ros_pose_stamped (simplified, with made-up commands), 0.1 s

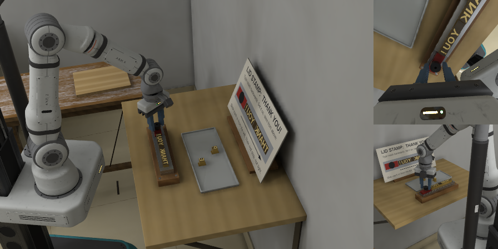R 377 203 78, 1 0 -100, -60 -80 0, 34. Camera 725 -1154 1242, -13 75 -64, 99 13 -5
pose: {position: {x: 0.3771, y: 0.2032, z: 0.0777}, orientation: {x: -0.948, y: 0.319, z: -0.003, w: 0.001}}
gripper: {position: 0.0340}

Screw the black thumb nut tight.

pose: {position: {x: 0.3774, y: 0.2030, z: 0.0779}, orientation: {x: -0.996, y: 0.088, z: -0.001, w: 0.000}}
